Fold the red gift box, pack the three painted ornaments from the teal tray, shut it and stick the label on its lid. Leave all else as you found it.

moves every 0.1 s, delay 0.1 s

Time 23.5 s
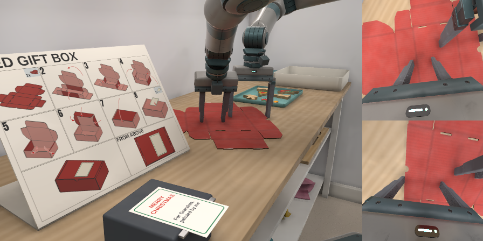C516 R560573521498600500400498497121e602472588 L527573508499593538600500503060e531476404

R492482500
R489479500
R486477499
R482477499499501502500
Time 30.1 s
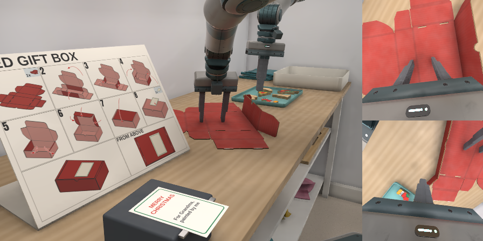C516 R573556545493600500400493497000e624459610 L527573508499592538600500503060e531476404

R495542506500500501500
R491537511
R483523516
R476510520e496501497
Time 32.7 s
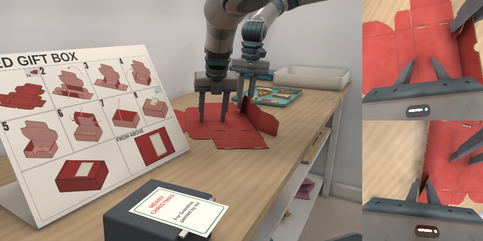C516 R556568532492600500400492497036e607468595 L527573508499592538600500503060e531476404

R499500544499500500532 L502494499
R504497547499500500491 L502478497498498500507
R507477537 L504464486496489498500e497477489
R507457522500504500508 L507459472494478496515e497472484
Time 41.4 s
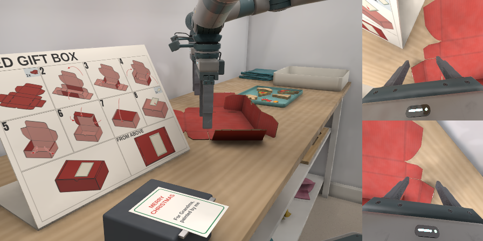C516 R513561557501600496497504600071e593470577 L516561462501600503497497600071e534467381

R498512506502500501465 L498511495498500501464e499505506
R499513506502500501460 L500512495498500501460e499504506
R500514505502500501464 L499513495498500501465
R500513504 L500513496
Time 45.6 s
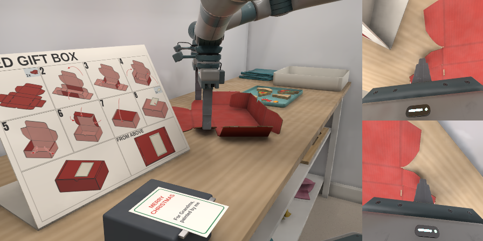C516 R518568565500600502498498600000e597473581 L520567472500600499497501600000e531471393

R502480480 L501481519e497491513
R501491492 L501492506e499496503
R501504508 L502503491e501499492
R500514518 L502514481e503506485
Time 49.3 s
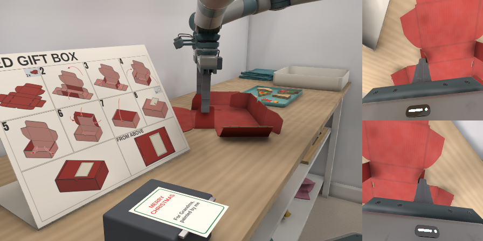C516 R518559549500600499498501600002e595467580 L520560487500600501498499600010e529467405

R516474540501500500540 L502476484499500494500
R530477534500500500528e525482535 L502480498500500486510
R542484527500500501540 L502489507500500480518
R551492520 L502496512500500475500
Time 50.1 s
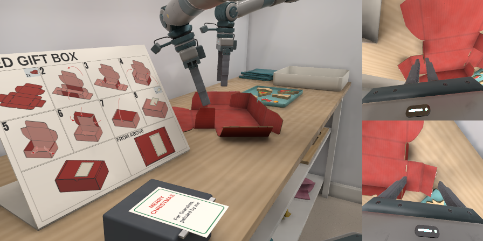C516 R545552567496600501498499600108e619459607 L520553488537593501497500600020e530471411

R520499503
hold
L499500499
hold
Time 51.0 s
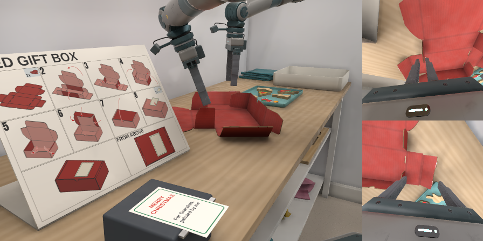C516 R550552568497600500498500600108e623458609 L520553488537593501498500600020e530471411

hold
hold
R501508499e496503497 L502503500500500498536
R501517499 L502509501500500495528
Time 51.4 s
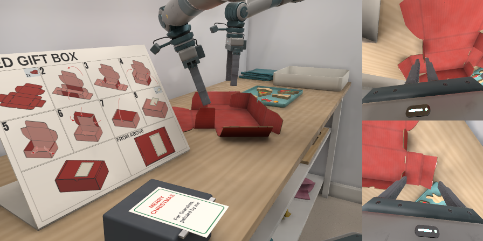C516 R550552568497600500498500600108e622459609 L521553487537593501497500600031e530471410

R501523500 L503521503500500490500
R500525500 L504531505500500485486
R500525500 L506537506500500482500
R501525499 L507535505501500483500
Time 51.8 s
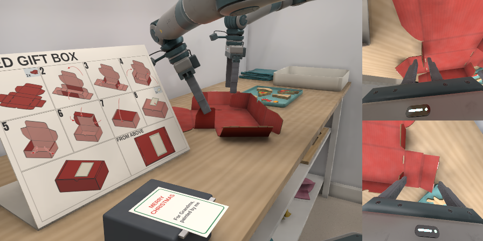C516 R550560568497600500498500600108e621462608 L521561489549587501498500600034e531477416

R501524499 L506523503501500488500
R502523499
R501515499
R501507499
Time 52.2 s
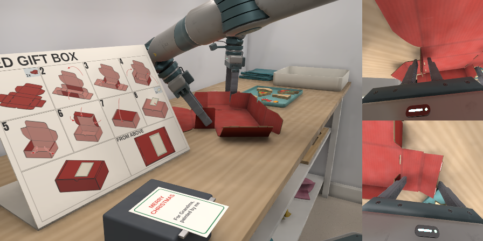C516 R550569568497600500498500600108e621467607 L522569490561579502497500600034e535487427

hold
L501499500500500501466
hold
L501499499
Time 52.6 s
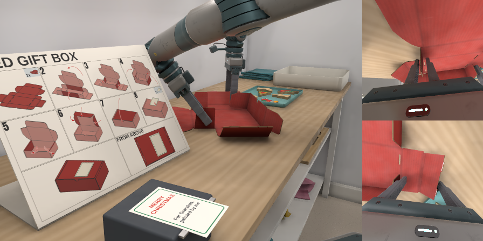C516 R550570568497600500498500600108e620469606 L523569490560580502498500600008e535487427

hold
hold
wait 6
L502498499499500508500e495490490
Re497499498 L504497499499500516500
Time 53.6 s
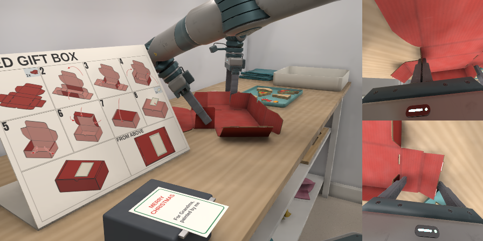C516 R550570568497600500498500600108e621469607 L523569490560580502498500600002e534486426

L505496499499500523500
L507496498500500526500
L508496499500500529500
L509497499499500530500
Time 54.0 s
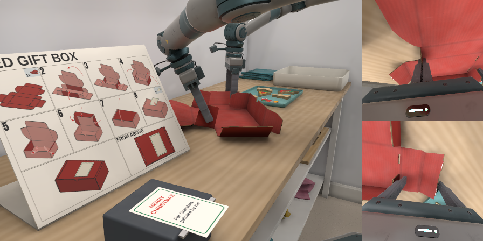C516 R550570568497600500498500600108e620468606 L524567490536593500497501600002e531476413

L510497500499501531500
L510498500499501531500
L510499500499501531500e498487509
L509500500499501531500e499493517
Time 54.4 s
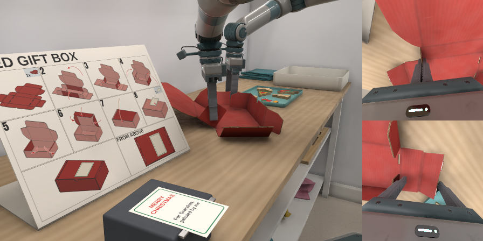C516 R550570568497600500498500600108e620468606 L527566490498600500497500600002e529469410

L509501500499501531500e500499523
L509502500499500531500e502508530
L509503500498500531500e505517538
L509504500498500531500e508523544
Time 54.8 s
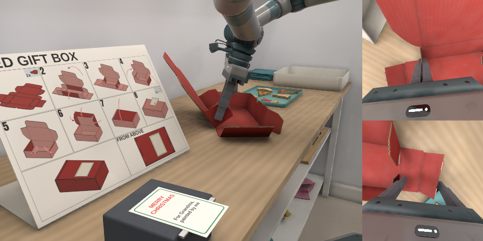C516 R550570568497600500498500600108e620468606 L530566490465594499497500600002e529469416

L508505500498500531500
L507505500498500529500
L506506500499500525500
L504507500499500515500
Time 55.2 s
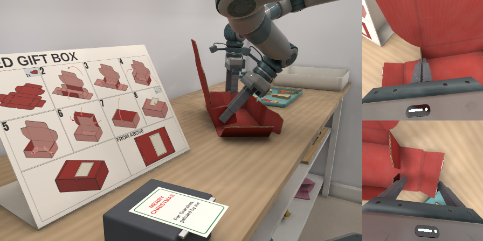C516 R550570568497600500498500600108e620468606 L533568490430571498497500600002e534481434

L502507500
hold
hold
L500506499
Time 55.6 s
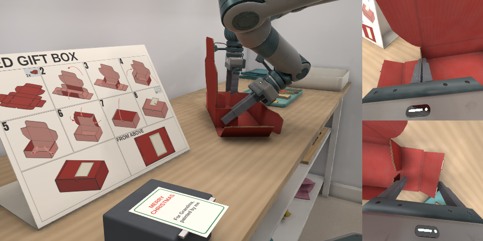C516 R550570568497600500498500600108e620468606 L533568490422563498497500600002e536484437

hold
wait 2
L500507499e500498500
R500500499e499499498 Le501497500
Re498497498 Le502497499
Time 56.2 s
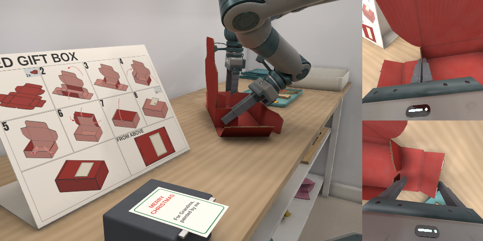C516 R550570568497600500498500600108e620468606 L533568490422563498497500600002e536484438

Re498496497 Le503497498
Re498494496 Le503496498
Re497493496 Le504495499
Re497493495 Le505494499
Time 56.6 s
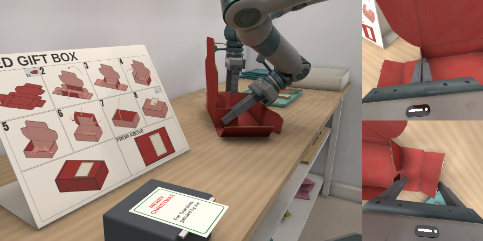C516 R550570568497600500498500600108e620467605 L533568490422563498497500600002e537482438

Re497492494 Le506493499
Re497491493 Le507492499
Re497490493 Le507492500
Re497491493 Le507493500
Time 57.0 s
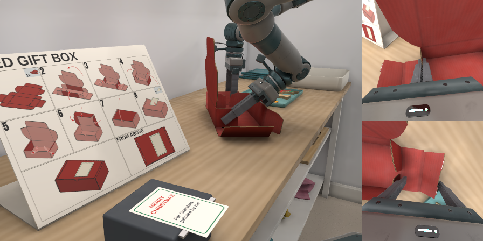C516 R550570568497600500498500600108e618463603 L533568490422563498497500600002e540479439

Re497492493 Le507493500
Re497492493 Le507493500
Re497492493 Le507493500
Re498492493 Le507493499
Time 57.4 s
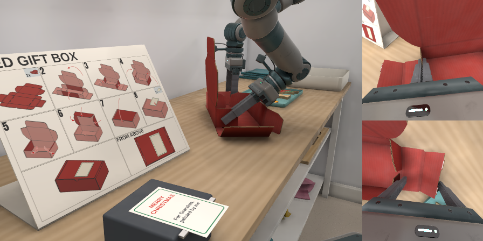C516 R550570568497600500498500600108e618459601 L533568490422563498497500600002e542476440

Re498492492 Le508492500
Re498492493 Le507493500
R500499499e498494494 L500506499e506494500
Re499496495 Le504496499
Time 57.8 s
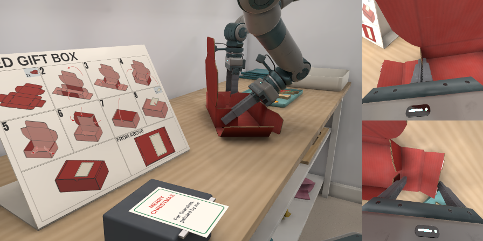C516 R550570568497600500498500600108e617457598 L533568490422563498497500600002e545473440

hold
hold
hold
hold
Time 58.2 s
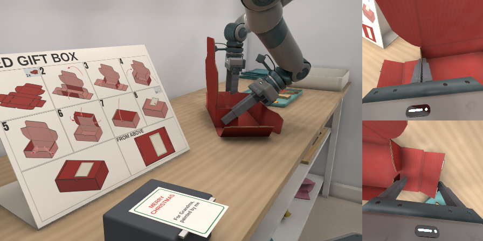C516 R550570568497600500498500600108e617456598 L533568490422563498497500600002e545472441

R498498499499499500503
R496499499
hold
R498499499500499501487
R499496499
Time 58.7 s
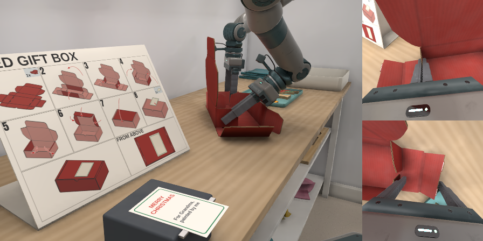C516 R549570567497600499497501600111e616456598 L533568490422563498497500600002e545472441

R500493499500500500474
R500491499
R501492497500500500470
R500494496
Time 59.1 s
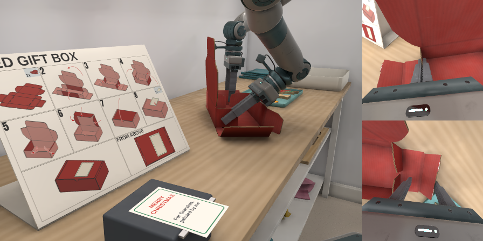C516 R549568567496600499496501600074e617455598 L533568490422563497497500600002e545472441

R501497494
hold
hold
hold
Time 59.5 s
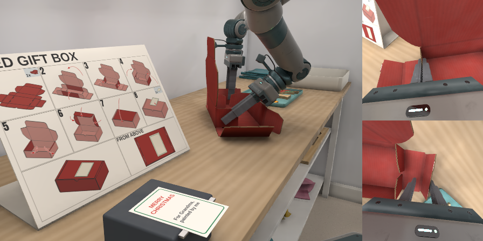C516 R549567566496600500496500600044e617454598 L533568490422563498497500600002e545472441

R500500498500500500460
R500500498500500500460
R500500498500500500475
R500500498
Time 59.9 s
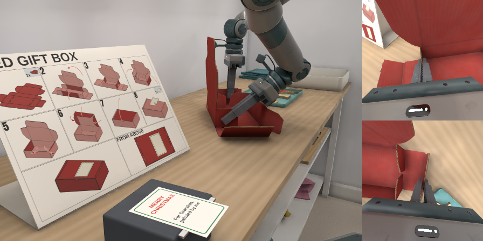C516 R549567566496600500496500600003e617454598 L533568490422563497497500600002e545472441

hold
L500506499500501498500
hold
hold
hold
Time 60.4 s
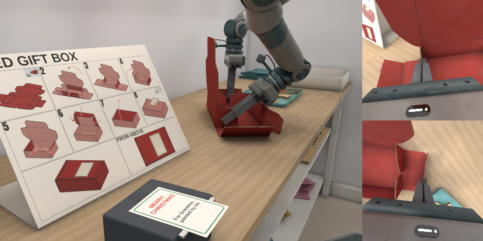C516 R549567566496600500496500600002e617454598 L533568490422562498497500600002e545472441

R500492496503500500500
R500484493507500500500e489486495
R500476488512500500500
R500472484516499500500
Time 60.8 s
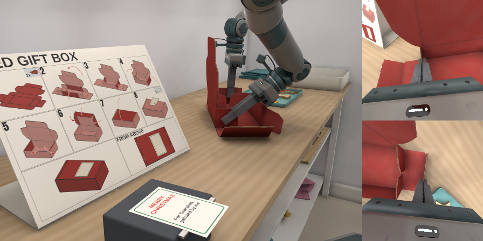C516 R550564566496600506497493600002e614450597 L533568490422562498497500600002e545472441

R500471478518499501500
R500472473518500501500
R500476468518500501500
R501480465518500500500
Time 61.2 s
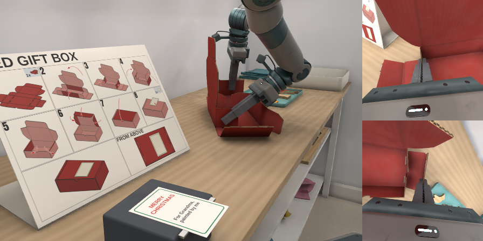C516 R550554559495595529497470595002e603445588 L533568490422562498497500600002e545472441

R501486465518499500500
R501492469516499500500e471503454
R500497488502500500500e492499488
R500501508486500499510e517496527
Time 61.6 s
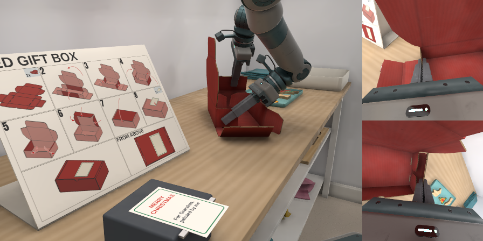C516 R550550548494587549497451587002e594445575 L533568490422562498497500600002e545472441

R499506525473500498506e539495557
R500508532466500498509e551500564
R499504532464500499500e555502560
R499497530465500500510
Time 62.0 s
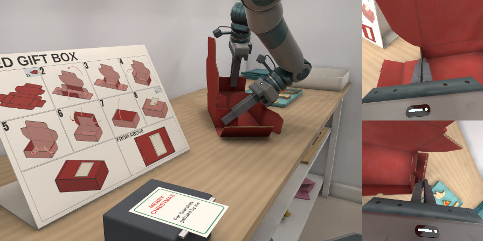C516 R550552556497598520496480598019e609444595 L534568490422562498497500600002e545472441

R498482526472500500500
R498471524481500501494
R499470527496500503500
R500477532509500504500
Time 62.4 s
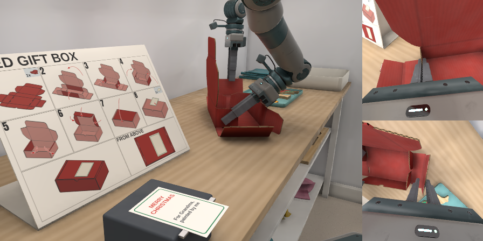C516 R549546566496599489496511599016e623442607 L534568490422562498497500600002e545472441

R501487524512500503500
R500494513
R500498503
hold
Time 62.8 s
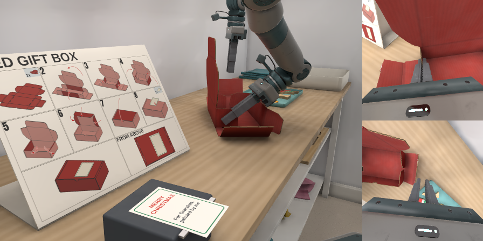C516 R550541573493600499496501600016e624439608 L534568490422562498497500600002e545472441

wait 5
R500500499
hold
hold
R501516497495500500500e500510498
R502533495490501500484e503523497
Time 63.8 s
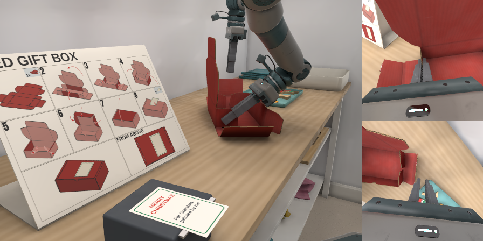C516 R549542573493600499496501600016e624440608 L534568490422562498497500600002e545472441

R502546494488501500500e503534494
R501546494490500500500e501535491
R501532495493500500500
R500515495
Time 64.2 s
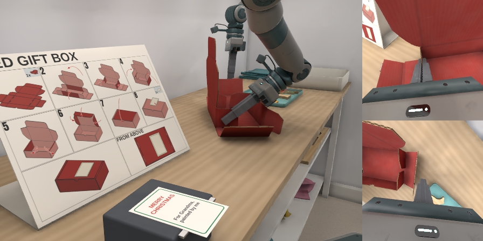C516 R550557572494599486497514599000e625450606 L534568490422562498497500600002e545472441

R500502486498501503500
R501497476496501505500
R502493470488502509500
R502491470479503512523
